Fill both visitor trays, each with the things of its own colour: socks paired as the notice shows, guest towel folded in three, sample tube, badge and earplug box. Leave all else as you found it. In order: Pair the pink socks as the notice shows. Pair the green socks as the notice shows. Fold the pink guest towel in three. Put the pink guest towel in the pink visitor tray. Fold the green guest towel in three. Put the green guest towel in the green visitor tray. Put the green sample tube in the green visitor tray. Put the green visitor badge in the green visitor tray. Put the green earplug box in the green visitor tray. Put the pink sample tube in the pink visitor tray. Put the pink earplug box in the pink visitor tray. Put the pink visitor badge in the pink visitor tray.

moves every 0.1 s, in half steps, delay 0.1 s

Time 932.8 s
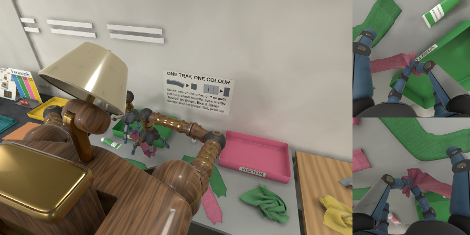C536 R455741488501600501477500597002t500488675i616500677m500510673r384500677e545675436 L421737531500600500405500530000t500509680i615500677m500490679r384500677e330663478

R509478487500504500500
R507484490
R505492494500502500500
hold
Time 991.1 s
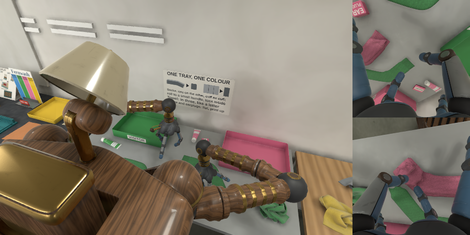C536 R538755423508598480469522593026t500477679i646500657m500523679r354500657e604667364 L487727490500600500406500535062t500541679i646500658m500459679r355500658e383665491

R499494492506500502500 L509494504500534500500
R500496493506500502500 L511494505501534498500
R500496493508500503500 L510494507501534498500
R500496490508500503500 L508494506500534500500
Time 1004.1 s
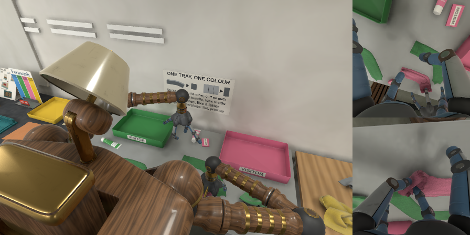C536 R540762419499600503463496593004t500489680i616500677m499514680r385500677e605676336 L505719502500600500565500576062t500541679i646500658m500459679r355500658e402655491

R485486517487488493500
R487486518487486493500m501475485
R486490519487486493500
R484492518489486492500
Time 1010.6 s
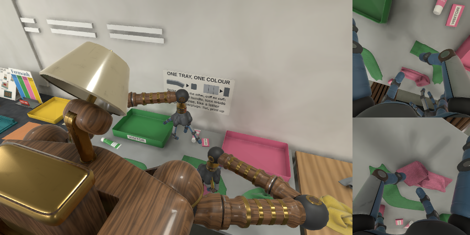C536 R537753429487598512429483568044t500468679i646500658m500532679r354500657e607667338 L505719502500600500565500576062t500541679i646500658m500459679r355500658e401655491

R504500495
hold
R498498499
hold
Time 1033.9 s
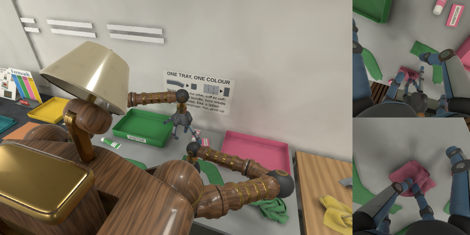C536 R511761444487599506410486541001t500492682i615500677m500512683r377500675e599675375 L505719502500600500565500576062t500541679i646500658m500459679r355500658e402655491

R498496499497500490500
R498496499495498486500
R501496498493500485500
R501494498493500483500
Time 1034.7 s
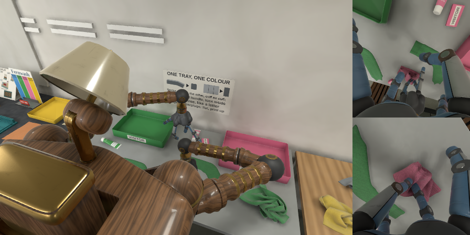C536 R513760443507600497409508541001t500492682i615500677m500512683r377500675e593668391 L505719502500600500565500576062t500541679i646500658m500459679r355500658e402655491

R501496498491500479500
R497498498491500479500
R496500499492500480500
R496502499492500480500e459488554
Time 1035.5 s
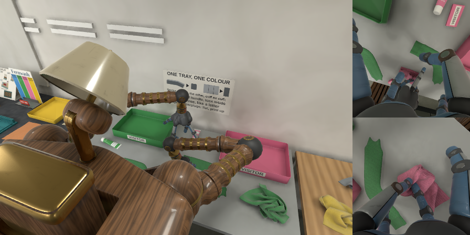C536 R513761443537592484417540538001t500491683i615500677m500512683r377500675e577664414 L505719502500600500565500576062t500541679i646500658m500459679r355500658e402655491

R492506501492500480500e438468559
R489506502493500483500
R490506500493500485500
R493506500495500489500e463496527
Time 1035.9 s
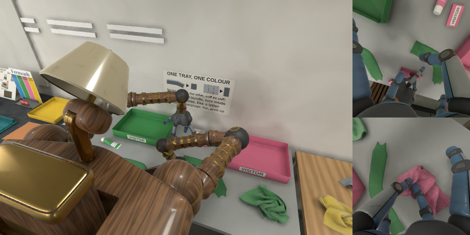C536 R512762444550584478424555535001t500491683i615500677m500512682r377500675e565660425 L505719502500600500565500576062t500541679i646500658m500459679r355500658e402655491

R496506499496500492500e468488524
R496502499498500496500
hold
hold
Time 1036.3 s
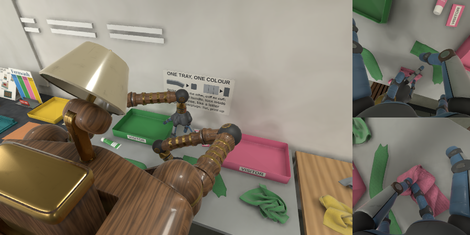C536 R511763444555580475427560533001t500491683i615500677m500511682r377500675e559659430 L505719502500600500565500576062t500541679i646500658m500459679r355500658e402655491

hold
hold
hold
R501500498
hold
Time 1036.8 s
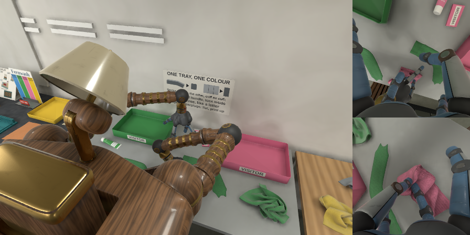C536 R511763444555580475427560533001t500491683i615500677m500511682r377500675e559659430 L505719502500600500565500576062t500541679i646500658m500459679r355500658e402655491

hold
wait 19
R498496499
R496494499502498501500
R493490500
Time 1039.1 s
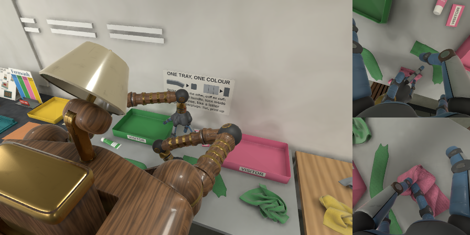C536 R511763444555580475427560533001t500491683i615500677m500511682r377500675e559659430 L505719502500600500565500576062t500541679i646500658m500459679r355500658e402655491

R493488500500498503500
R490486500502496504500
R489486502
R486490502500498503500
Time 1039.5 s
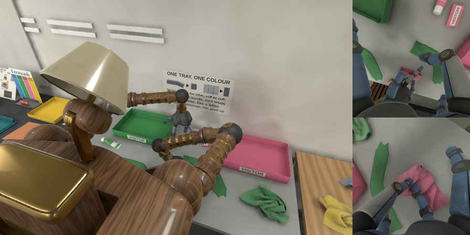C536 R509761444553582478425558532001t500491683i615500677m500511682r377500675e560657429 L505719502500600500565500576062t500541679i646500658m500459679r355500658e402655491

R485494504500498503500
R485496504500498503500
R482498504502496501500
R482500504e482500512
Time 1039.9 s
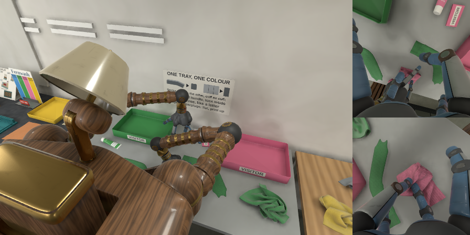C536 R506760446552583479423556531001t500491683i615500677m500511682r377500675e559657430 L505719502500600500565500576062t500541679i646500658m500459679r355500658e402655491

R483500503500498500500e482498512
R485502504
R485506504
R486508502498498499500
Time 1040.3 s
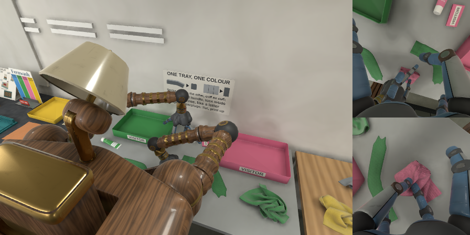C536 R503760447552583480423556530001t500491683i615500677m500511682r377500675e556657432 L505719502500600500565500576062t500541679i646500658m500459679r355500658e402655491

R486510502
R489510502
R490510503501500498500
R492510501
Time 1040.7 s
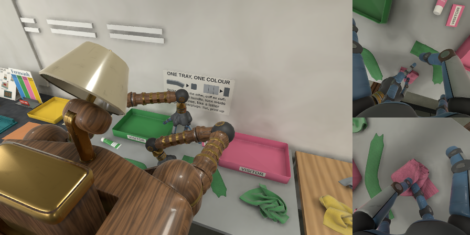C536 R500763448553582480423557529001t500491683i615500677m500511682r377500675e552659434 L505719502500600500565500576062t500541679i646500658m500459679r355500658e402655491

R493510500
R494508501
R496504499
hold
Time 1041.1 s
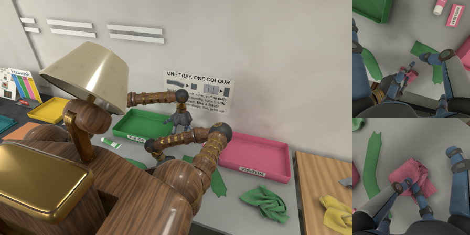C536 R499765449554582480424557529001t500491683i615500677m500511682r377500675e550661435 L505719502500600500565500576062t500541679i646500658m500459679r355500658e402655491

hold
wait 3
R501502498t500515491i503500499m500480488r492500495
R502504497t500504495i514500493m500491493
R502504497t500493496i522500487m500505496r484500489
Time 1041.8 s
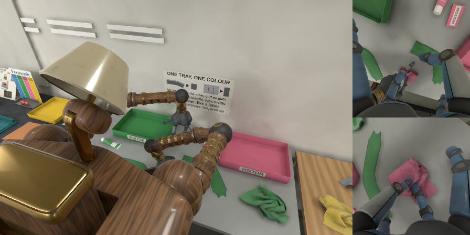C536 R499765449554582480423557529001t500491683i616500677m500511682r377500675e550662435 L505719502500600500565500576062t500541679i646500658m500459679r355500658e402655491

R502504497t500488499i522500487m500510497r480500485
Rt500488497i518500487m500512498r484500487
Rt500491499i512500491m500511500
R498498499t500498499m500509501
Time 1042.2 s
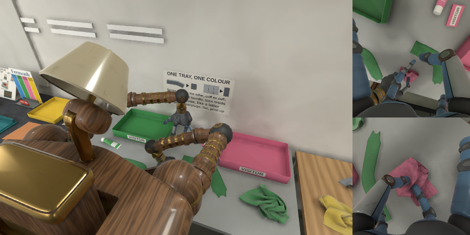C536 R500766448554582480423557529016t500480680i639500663m500517678r359500662e551662435 L505719502500600500565500576062t500541679i646500658m500459679r355500658e402655491

Rt500501500r495500496
Rt500506498i499500501m500496498r496500497
Rt500513493i496500504m500482491r500500499
Rt500519488i492500507m500471483r506500505
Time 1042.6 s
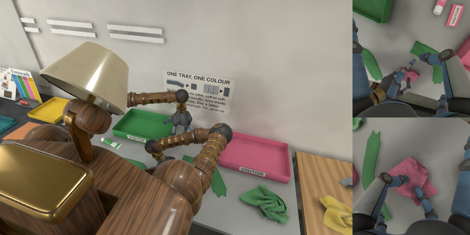C536 R499766448554582480423557529023t500479678i646500658m500522677r356500659e551662435 L505719502500600500565500576062t500541679i646500658m500459679r354500658e402655491

Rt500516489i491500508r509500507
Rt500508495i490500508m500487492r507500506
Rt500505497i492500506m500493496r505500504
Rt500503499i494500505m500496498r503500502
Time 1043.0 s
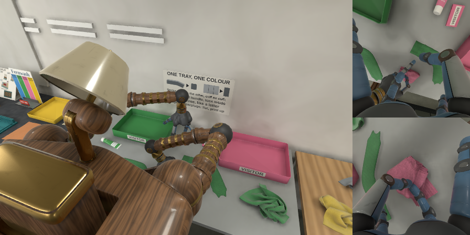C536 R499766448554582480423557529000t500491672i637500666m500505669r367500668e551662435 L505719502500600500565500576062t500541679i646500658m500459679r355500658e402655491

Rt500502500i496500503m500498500
R498496499t500501500m500501502
R494492501t500494502i504500497m500510505r496500497
R489486502t500482504i510500492m500524507r491500493
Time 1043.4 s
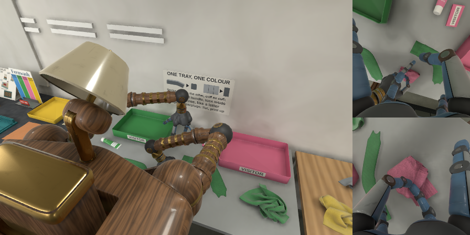C536 R499766448554582480423557529000t500491673i630500670m500506671r370500670e550662435 L505719502500600500565500576062t500541679i646500658m500459679r355500658e402655491

R483480503500498503500t500474505i509500493m500530507r490500493
R483476503503498507500t500478504i509500493r490500492
R488470503505500514500i509500492r491500492
R494466501507502517500e544476477
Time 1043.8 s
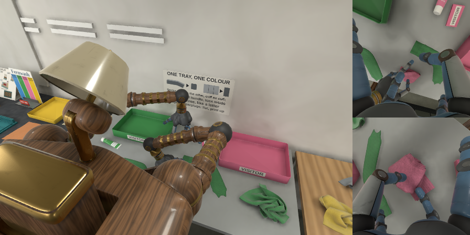C536 R496762449552583481422555529046t500467678i639500663m500532678r360500663e550660435 L505719502500600500565500576062t500541679i646500658m500459679r355500658e402655491

R504464495508502520500i503500497e555472468
R512466494508502523500i505500496
R516468492510504524500
R519470491510504524500i504500496
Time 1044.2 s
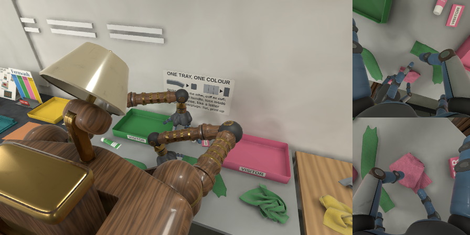C536 R496755449538591486415541533055t500462679i642500661m500537679r354500657e562655428 L505719502500600500565500576062t500541679i646500658m500459679r355500658e402655491

R520474492510504527500i501500499
R521480491510504527500
R524486488510504527500
R525492489511504525500e568514416
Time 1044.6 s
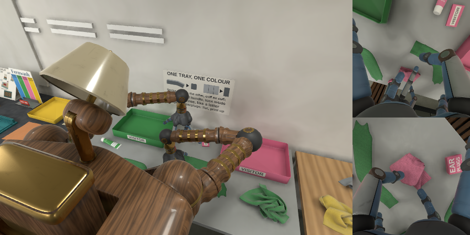C536 R500749448519598493410520538055t500462679i646500657m500537679r354500657e579654413 L505719502500600500565500576062t500541679i646500658m500459679r355500658e402655491

R528496488511504525500e566518409
R529500487511504525500e564524401
R531502485511504525500e558530396
R532502486511506525500
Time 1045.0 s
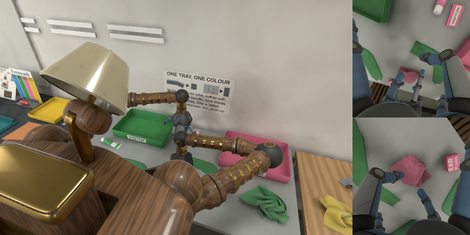C536 R506749446499600501409499542055t500462679i646500657m500537679r354500657e593657393 L505719502500600500565500576062t500541679i646500658m500459679r355500658e402655491

R532504486511506525500
R529504487511506525500
R524504488509506521500
R520502490508504516500
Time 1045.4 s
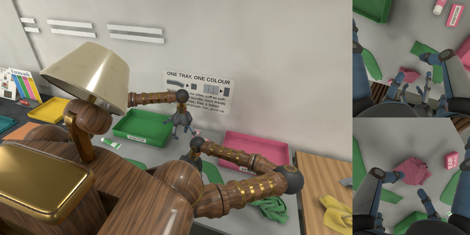C536 R512750443480598510413478544055t500462679i646500657m500537679r354500657e603665368 L505719502500600500565500576062t500541679i646500658m500459679r355500658e402655491

R515502493508502513500
R511500495506502509500
hold
hold
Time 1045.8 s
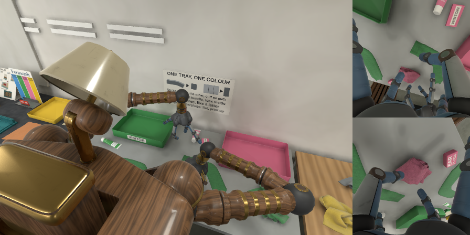C536 R516750442471594516417466544055t500462679i646500657m500537679r354500657e605670354 L505719502500600500565500576062t500541679i646500658m500459679r355500658e401655491

hold
hold
R498504499500502500500t500501500m500499500
R498510499498504499500t500503499i499500501m500496499r501500501
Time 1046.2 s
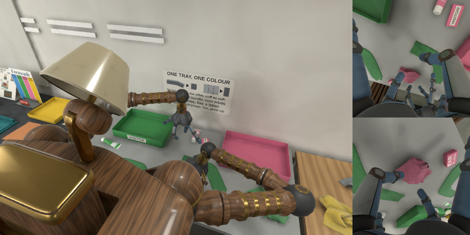C536 R516750442471594517417466545055t500462679i646500657m500537679r354500657e605670353 L505719502500600500565500576062t500541679i646500658m500459679r355500658e402655491

R498516499498504499500t500507497i496500504m500490496r504500504
R500518500498506499500t500502499i499500500m500497499r500500501
R501522498498508499500t500499501i500500499m500502501r499500499e496510505
R500524497500508497500i503500497e497506508
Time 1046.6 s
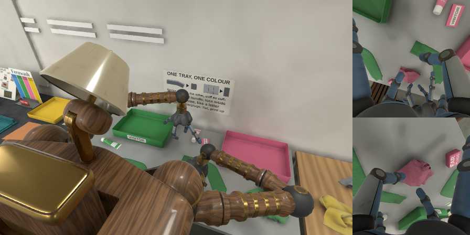C536 R517753442471594516419467548044t500467677i644500660m500531677r356500659e605672353 L505719502500600500565500576062t500541679i646500658m500459679r355500658e402655491

R498524499500506497500i503500497e496516505
R500524500498506499500i503500497r495500496e495518506
R500522500498506499500i503500497r495500496
R498522499i503500497
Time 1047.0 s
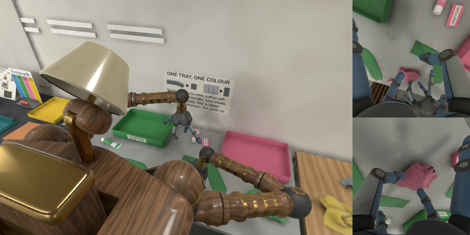C536 R517759442473595517421468553051t500464679i641500662m500536679r358500661e604675354 L505719502500600500565500576062t500541679i646500658m500459679r354500658e402655491

R496524499i503500497r499500499
R496524499
R497520500501502498500i503500497
R497516500i504500497
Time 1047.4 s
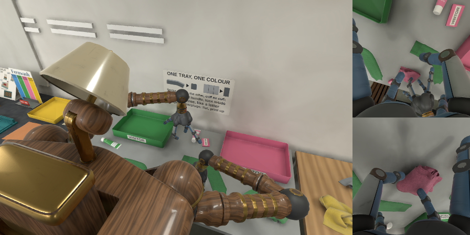C536 R517765443474595517422469554051t500464679i638500664m500536679r355500659e604678354 L505719502500600500565500576062t500541679i646500658m500459679r355500658e402655491

R496512499
R497508498
R498504499i505500496
Ri505500496
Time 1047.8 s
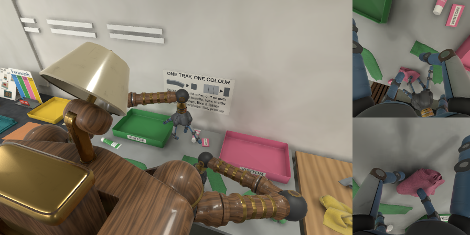C536 R517768443474595517422469554051t500464679i641500662m500536679r355500659e603681354 L505719502500600500565500576062t500541679i646500658m500459679r355500658e402655491

Ri504500496
hold
Ri503500497m499500500
Ri503500497
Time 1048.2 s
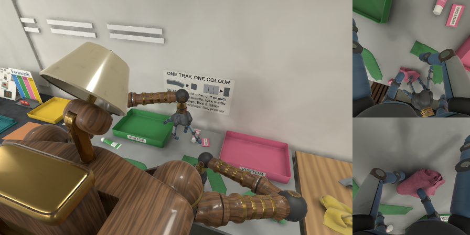C536 R517768443474595518422469554051t500464679i643500660m500536679r355500659e603681354 L505719502500600500565500576062t500541679i646500658m500459679r354500658e402655491

R496498499i503500497
Ri503500497
Ri503500497
Ri503500497
hold
Ri503500497
Ri503500497m500501500
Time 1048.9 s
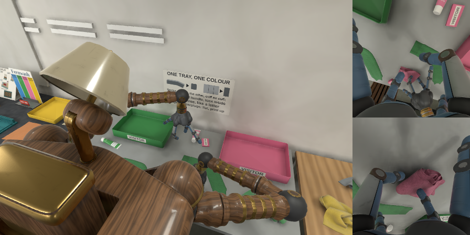C536 R517768443474595518422469554051t500464679i640500663m499536679r355500659e603681354 L505719502500600500565500576062t500541679i646500658m500459679r355500658e402655491

Ri503500497
Ri503500497m501501501
R496500499i503500497
Ri504500496
hold
R498500499i506500495
R498502499
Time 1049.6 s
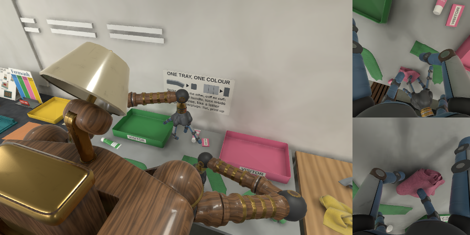C536 R516768443474595518422469554052t500464679i637500665m500536679r355500659e603681355 L505719502500600500565500576062t500541679i646500658m500459679r354500658e402655491

R497502500m500500499
R497502500i505500496m500499499
Ri505500496
Ri505500496
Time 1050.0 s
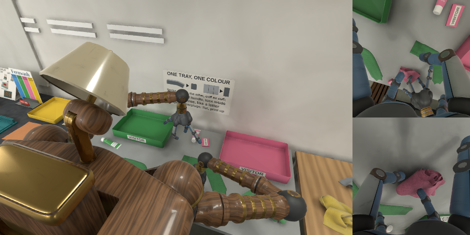C536 R517769443475595517422469554051t500465678i640500663m500536679r355500659e603681355 L505719502500600500565500576062t500541679i646500658m500459679r354500658e402655491

Ri505500496
Rt500498501
hold
R496502499t500504501m500496501r499500499
R494502501m500496500
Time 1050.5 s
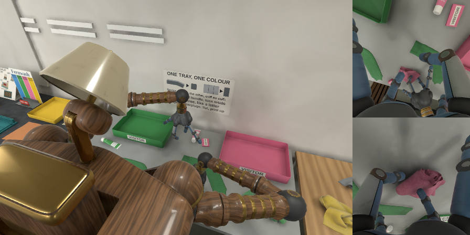C536 R517769443475595517422469554050t500465678i644500659m500535678r355500659e603681355 L505719502500600500565500576062t500541679i646500658m500459679r355500658e402655491

R494500501t500504500m500496500
R494500501t500505500m500494500
Rt500505500
R496500499t500505500m500495500
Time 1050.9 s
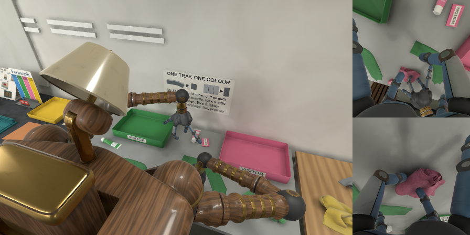C536 R516769443474595517422469554039t500471679i644500659m500530679r356500659e603682356 L505719502500600500565500576062t500541679i646500658m500459679r355500658e402655491

R494500501t500505500m500494500
Rt500505500m500494500
R496502502t500505500m500494500
R494502501t500505500m500494499
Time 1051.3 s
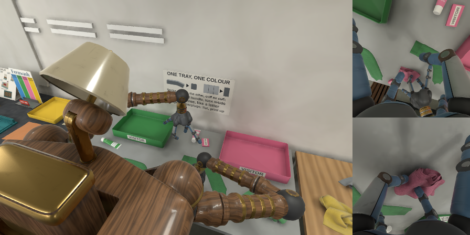C536 R515769444474595518422469554027t500478679i644500659m500525680r356500659e602682356 L505719502500600500565500576062t500541679i646500658m500459679r355500658e402655491

R494500501t500505500m500493499
Rt500505500m500493499
R496500499t500506499m500494499
R494500501t500506499m500493499
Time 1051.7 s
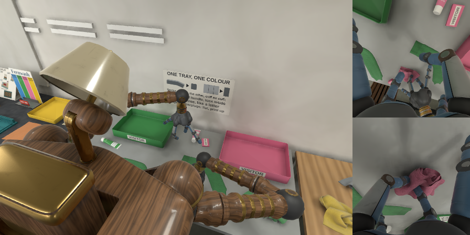C536 R515769444474595518422469554018t500483679i644500659m500520680r356500659e602682357 L505719502500600500565500576062t500541679i646500658m500459679r355500658e402655491

R494502501t500506500m500493499
Rt500505500m500493499
R496500499t500506500m500498499
R494500501t500507499
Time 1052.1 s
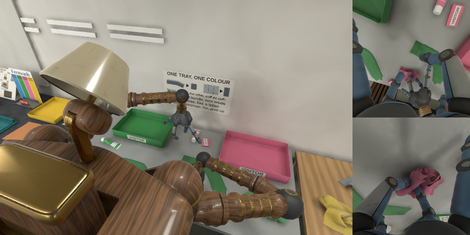C536 R514769445474595518422469554010t500488680i644500659m500517681r356500659e602683357 L505719502500600500565500576062t500541679i646500658m500459679r355500658e402655491

Rt500507496i501500499m500488494r499500499
Rt500511492i497500502m500479489r503500502
Rt500515490i493500506m500472485r507500505
Rt500514491i491500507r509500507
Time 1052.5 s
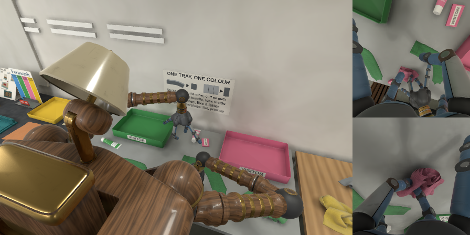C536 R514769445474595518422469554005t500491679i641500662m500516680r359500662e602683358 L505719502500600500565500576062t500541679i646500658m500459679r355500658e402655491

Ri493500505r506500505
Ri494500504r503500502
Ri494500504
Ri493500504r501500501
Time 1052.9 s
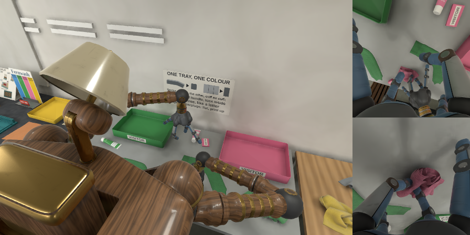C536 R514769445474595518422469554004t500491679i632500669m500515680r369500670e602683358 L505719502500600500565500576062t500541679i646500658m500459679r355500658e402655491

Ri494500504r504500502
Ri495500503
Ri495500502
R496496499i498500501r505500503
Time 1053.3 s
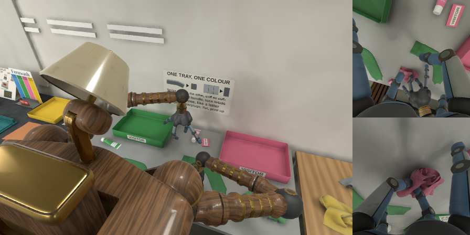C536 R514769445474595518422469554004t500491679i625500673m500515680r374500672e602683358 L505719502500600500565500576062t500541679i646500658m500459679r355500658e402655491

R496492499496498495500i498500501r506500503
R494488501494498491500i496500502
R492482501493498490500i497500501
R490476500492496487500r503500501
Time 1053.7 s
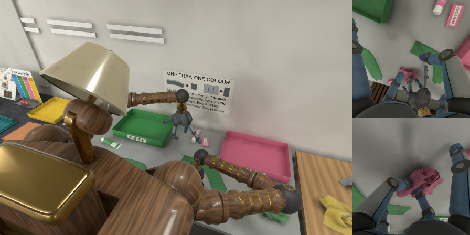C536 R513767445478596515421473555004t500491679i621500675m500514680r380500675e602681361 L505719502500600500565500576062t500541679i646500658m500459679r355500658e402655491

R489470502491494486500i498500501r503500501
R486470505490494483500i496500501r504500501
R484474505490494483500r503500501
R479476505490494483500i497500501
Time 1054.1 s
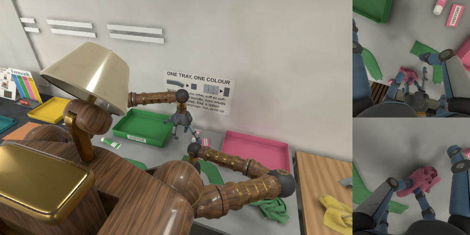C536 R512761446488599507416486552004t500490679i617500677m500514680r384500676e600674374 L505719502500600500565500576062t500541679i646500658m500459679r355500658e402655491

R476478505490494483500
R475478507490494483500
R473480507490494483500
R473484507491492481500
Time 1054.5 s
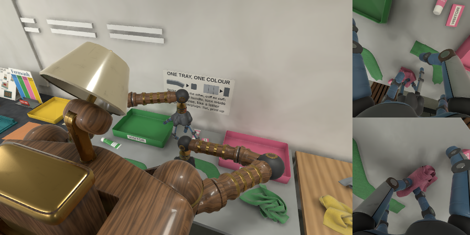C536 R507757447501600500413501549004t500490679i615500677m500514680r385500677e594667390 L505719502500600500565500576062t500541679i646500658m500459679r355500658e402655491

R473486507491492481500e447472580
R468490507490492480500
R468494507490492480500
R468498507490492480500
